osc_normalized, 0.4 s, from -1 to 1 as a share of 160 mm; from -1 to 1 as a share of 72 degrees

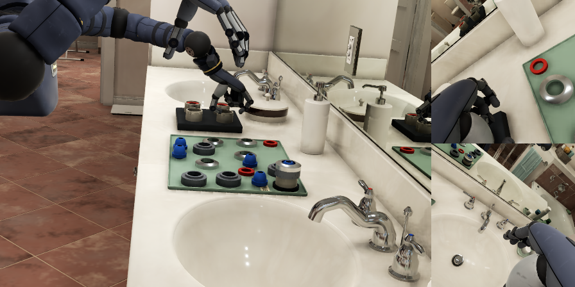R 391 -419 335, 0 0 -100, 98 -20 0, 96, tips 15 -12 123, 21 106 124, 4 106 125, -13 107 122, -28 104 102. L 600 232 64, 0 0 -100, -100 -4 0, 30, tips 16 -16 107, 16 -78 108, 6 -44 74, -10 -39 65, -21 -39 59. Base. Camera 202 -1426 497, 20 93 -29, 98 -19 8

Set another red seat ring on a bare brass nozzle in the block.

[0.000, 0.000, 0.000, 0.000, 0.000, 0.000, -1.00, 0.000, 0.000, 0.000, 0.000, 0.000, 0.000, 0.000, 0.000, 0.000, 0.000, 0.000, 0.000, 0.000, 0.000, 0.000, -0.051, -0.666, -0.025, 0.000, 0.002, -0.090, 0.37, 0.000, 0.000, 0.000, 0.000, 0.000, 0.000, 0.000, 0.000, 0.000, 0.000, 0.000, 0.000, 0.000, 0.000, 0.000, 0.000, 0.000, 0.000]
